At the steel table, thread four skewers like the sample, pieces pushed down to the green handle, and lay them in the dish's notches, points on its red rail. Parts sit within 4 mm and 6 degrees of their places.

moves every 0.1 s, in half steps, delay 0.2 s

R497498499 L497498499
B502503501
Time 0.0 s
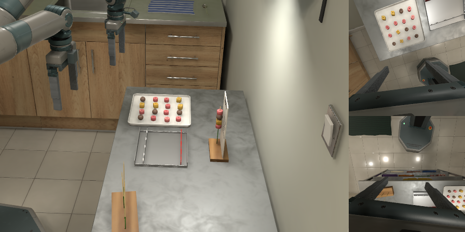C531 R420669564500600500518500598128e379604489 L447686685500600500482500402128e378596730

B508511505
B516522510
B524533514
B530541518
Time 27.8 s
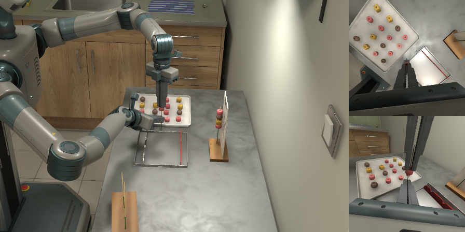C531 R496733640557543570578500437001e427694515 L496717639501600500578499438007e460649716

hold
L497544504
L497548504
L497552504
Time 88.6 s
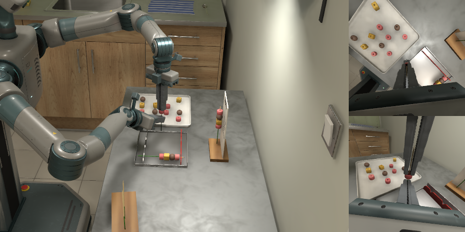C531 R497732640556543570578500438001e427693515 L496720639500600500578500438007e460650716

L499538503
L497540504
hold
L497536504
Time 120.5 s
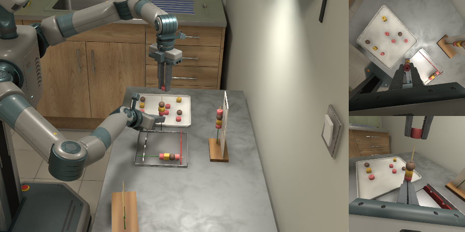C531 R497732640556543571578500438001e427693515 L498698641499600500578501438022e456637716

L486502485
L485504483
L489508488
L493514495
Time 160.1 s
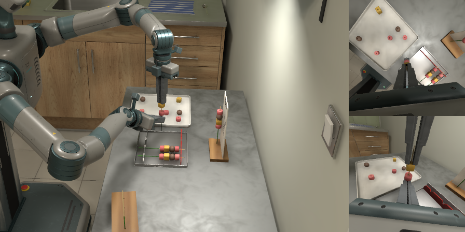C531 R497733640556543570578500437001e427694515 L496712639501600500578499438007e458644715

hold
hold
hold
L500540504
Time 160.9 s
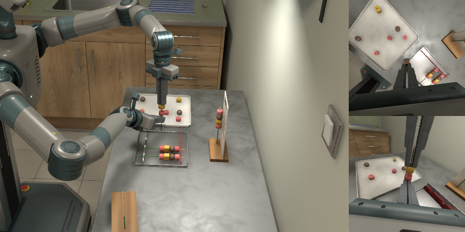C531 R497733640556544570578500437001e427693515 L496714639500600500578499438007e458645715

L499552503
L499552503
L500554504
hold
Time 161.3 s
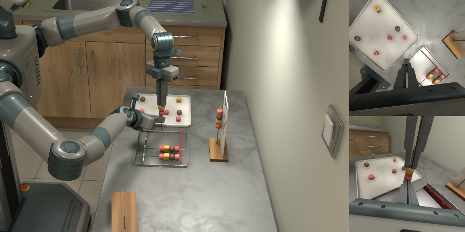C531 R497733640556544570578500437001e427693515 L496715639501600500578499438007e459645715

hold
hold
L499538503
L499514503e501500497
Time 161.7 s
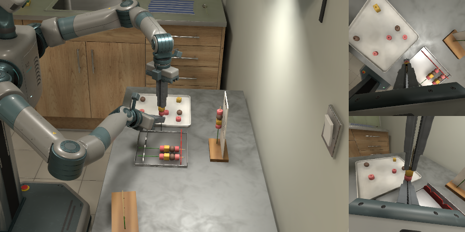C531 R497733640556544570578500437001e428693515 L496716639501600499578499438007e459646716

L499490503
L499484503
hold
L496486502
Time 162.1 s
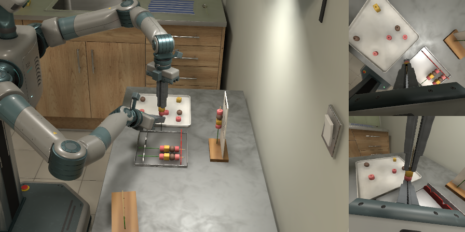C531 R497733640556544570578500438001e428693515 L496717639500600500578500438007e459646715

hold
hold
hold
L514498522500500500527
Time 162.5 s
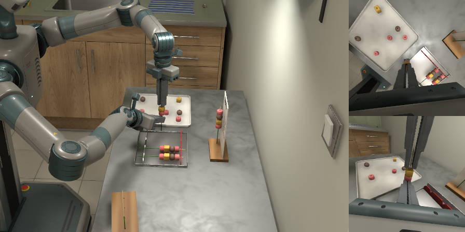C531 R497733640556544570578500438001e427693515 L496715639500600500578500438007e458644715

L531498545
L549510570
L555528587
L555550595
L552564599e503544555
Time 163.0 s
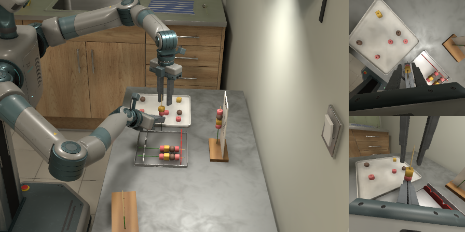C531 R497733640556544570578500438001e427693515 L500715644500600500578500438034e458645719

L551574597e501546551
L548572595
L541564580
L532548562
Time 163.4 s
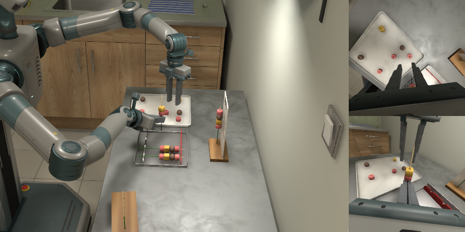C531 R497733641556544570578500438001e427693515 L509724660500600500578500438034e459651728

L517530538
hold
hold
hold
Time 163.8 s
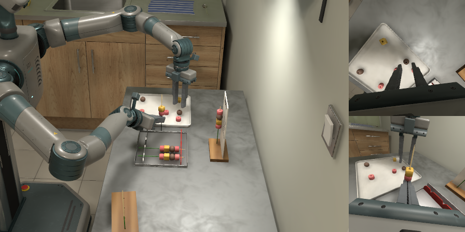C531 R497733641556544570578500438001e427693515 L515733671499600500578500438034e458657734

hold
L498522501
L498544501
L498562501
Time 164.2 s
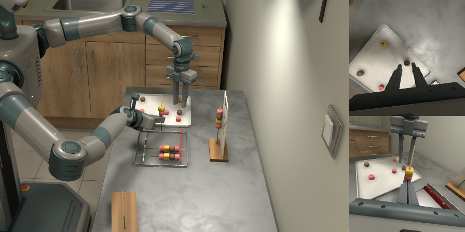C531 R497733641556544570578500438001e427693515 L515734672500600500578500438034e458658735

L498560501
L498542501
hold
hold
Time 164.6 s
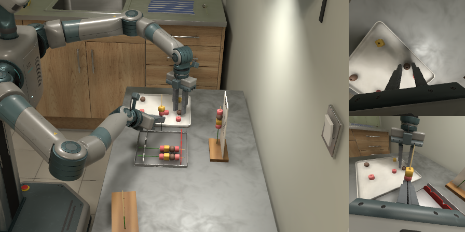C531 R497733641556544570578500438001e427693515 L515742672500600500578500438034e459663735

hold
hold
L498498501500500500488
hold
hold
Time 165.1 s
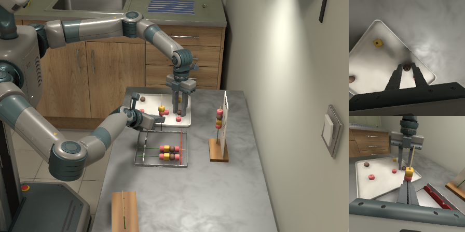C531 R497733641556544570578500438001e427693515 L515745672500600500578500438034e459664735

hold
L498482501e500490496
L497454499e499474494
L493418490e495452491
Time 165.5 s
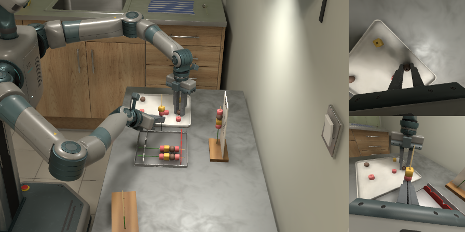C531 R497733641556544570578500438001e427693515 L515745672500600500578500438023e459664735

L484390477e495440485
L472378458e495436473
L464376442e494434462
L456380430e494436454
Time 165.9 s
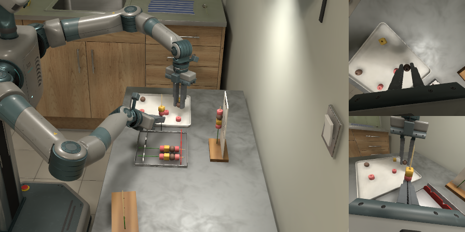C531 R497733641556544570578500438001e427693515 L514732669500600500578500438023e458657734

L453380425e493434445
L451386421
L450398418
L450420420
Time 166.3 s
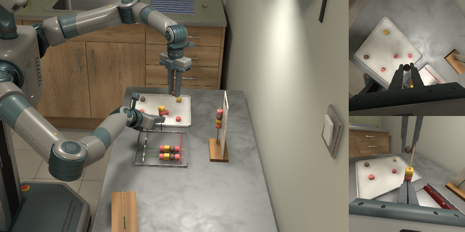C531 R497733641556543570578500438001e427693515 L507712658500600500578500438023e457646728

L452446423
L461470441
L476488465
hold
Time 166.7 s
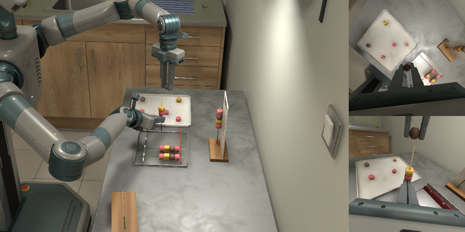C531 R497733641556543571578500438001e427693515 L501700646500600500578500438023e456638718

hold
hold
L490500494
L487500487
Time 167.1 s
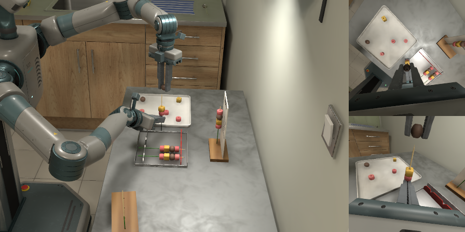C531 R497733641556544570578500438001e427693515 L498698641500600500578500438023e456637715

L483504484
L487506488
L493516495
L497524499e504508498
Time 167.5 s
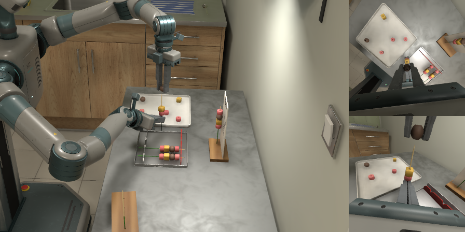C531 R497733641556543571578500438001e427693515 L496699639500600500578500438023e456637714

L498530501e504512500
L497530504
L497522504
hold
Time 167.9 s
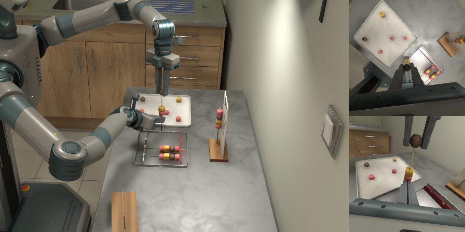C531 R497733641556543571578500438001e427693515 L496702638500600500578500438023e456637714

hold
L498498501
hold
hold
hold
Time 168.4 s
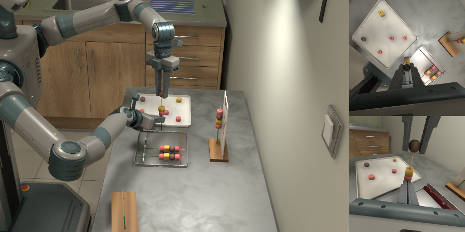C531 R497733641556543571578500438001e427693515 L496705639500600500578500438023e457639714

L499498503500500500510
hold
hold
hold
L496496502
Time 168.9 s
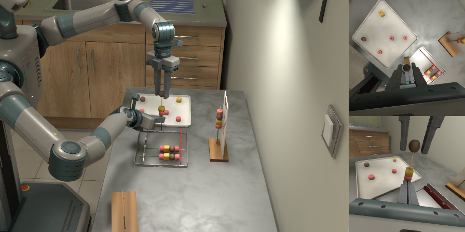C531 R497733641556543571578500438001e427693515 L496705639500600500578500438033e457639714

L496478502
L496456502
L498454501
hold
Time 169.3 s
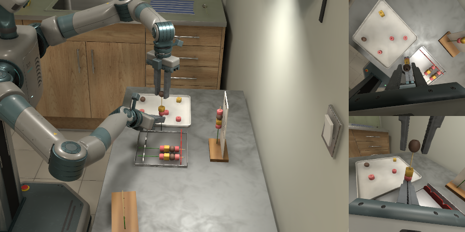C531 R497733641556543571578500438001e427693515 L496705639500600500578501438033e457638714

hold
L499496503
hold
hold
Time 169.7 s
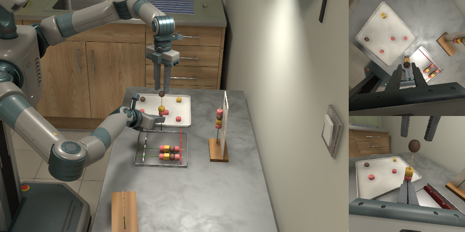C531 R497733641556543571578500438001e427693515 L496699638500600500578500438033e456636714

hold
L499498503499500498475
hold
hold
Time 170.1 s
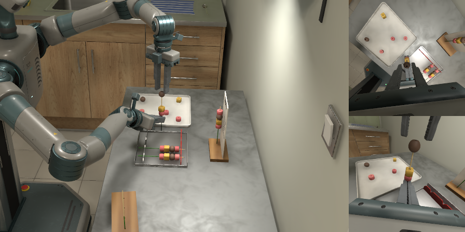C531 R497733641556543571578500438001e427693515 L496698638500600500578500438033e456636714

L499498503500500500500
L498500501
L498512501
L496526502
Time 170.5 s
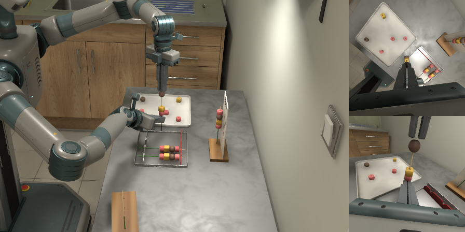C531 R497733641556543571578500438001e427693515 L496698639500600500578500438007e456636714

L497536504
L497540504
L497546504
L499550503
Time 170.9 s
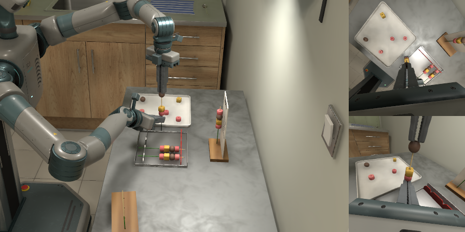C531 R497733641556543571578500438001e427694515 L496700638501600500578499438007e456637714

L500552504
L500554504
L500556504
L500556504
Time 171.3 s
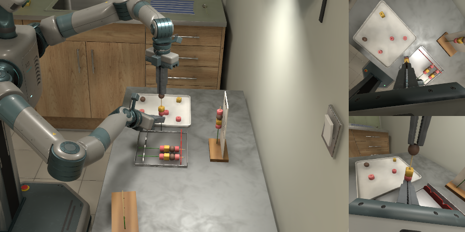C531 R497733641557543570578500437001e427694515 L496702638501600499578499438007e457638714

L500556504e508524498
L499556503
L499556503
L499556503
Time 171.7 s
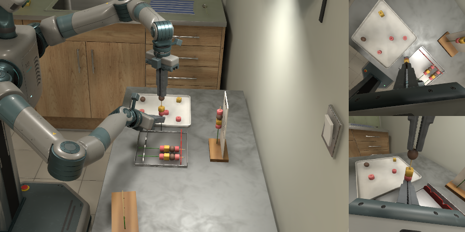C531 R497733641556543570578500437001e427694515 L496704638501600499578499438007e457639715

L500556504
L500558504
L498558505
L497558504
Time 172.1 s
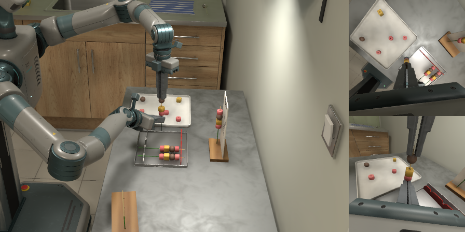C531 R497733640556543570578500437001e427694515 L496706638501600500578499438007e457640715

L497558504
L497558504
L497558504
L498556505
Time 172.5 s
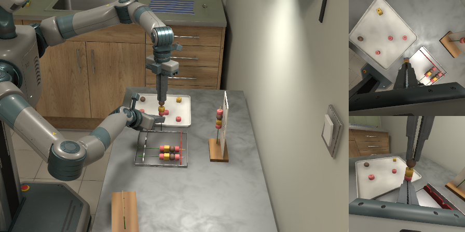C531 R497733641556543570578500437001e427694515 L496710638501600499578499438007e458642715

L500552504
L500546504
L497520504
L497488504
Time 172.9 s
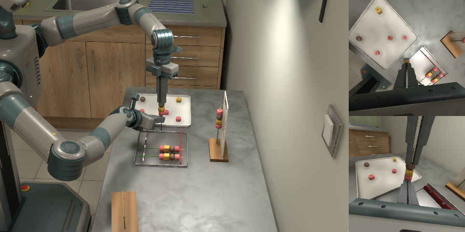C531 R497733641556543570578500438001e427694515 L496712638501600500578499438007e458643715

L497480504
L497478504
hold
hold
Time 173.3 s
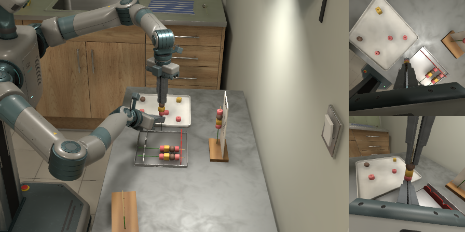C531 R497733641556544571578500438001e427693515 L496711639500600500578500438007e458643715

hold
hold
hold
L512498519500500500526e500500504
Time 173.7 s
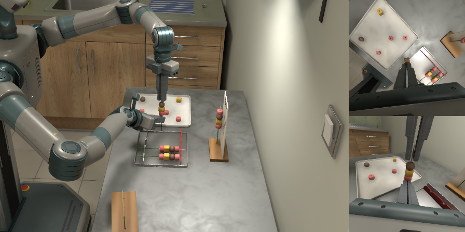C531 R497733641556544570578500438001e427693515 L496709639500600500578500438007e458642715

L528498537e500500513
L545512558
L553532565
L555562564
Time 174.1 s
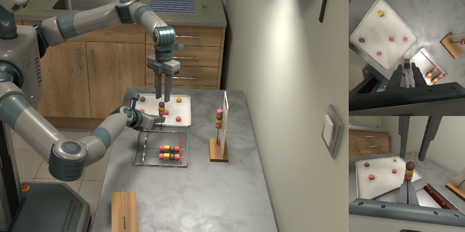C531 R497733641556543571578500438001e427693515 L497709641500600500578500438033e457641716

L551582557
L547596553
L542596548
L536582540
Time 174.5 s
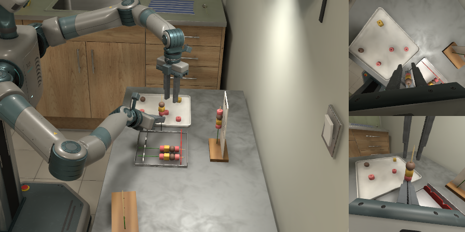C531 R497733641556544570578500438001e427693515 L506717651500600500578500438033e459647721

L527562531e505538506
L516536519
hold
hold
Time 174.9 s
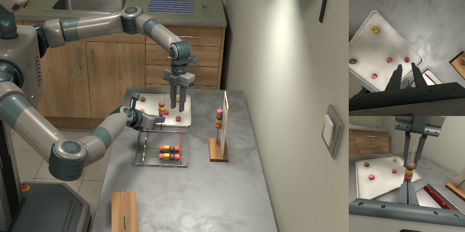C531 R497733641556544570578500438001e427693515 L513732658499600500578501438033e460656724

L499500503
hold
hold
L498522501
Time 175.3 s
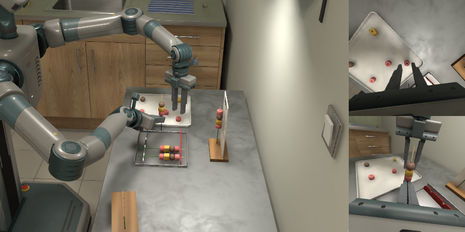C531 R497733641556543570578500438001e427693515 L514734659500600500578500438033e460657725

L498544501
L499562503
L499560503
L499542503
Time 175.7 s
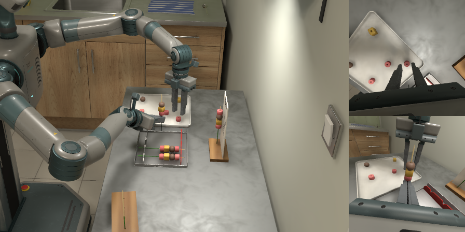C531 R497733641556543570578500438001e427693515 L514735659500600500578500438033e461659725

hold
L498506501
hold
hold
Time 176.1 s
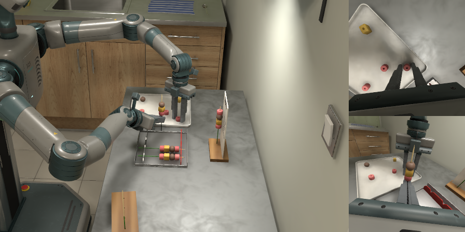C531 R497733641556544570578500438001e427693515 L514744659500600500578500438033e461664724

hold
L498498501500500500487
hold
hold
hold
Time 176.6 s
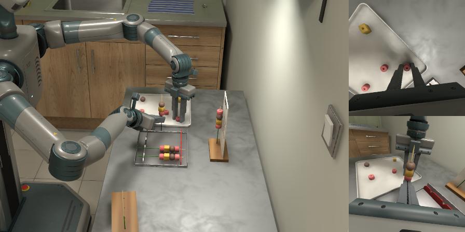C531 R497733641556543570578500438001e427693515 L514745659500600500578500438022e461664725

L499484503
L498458501
L495424498e496458496
L489396492e491440496
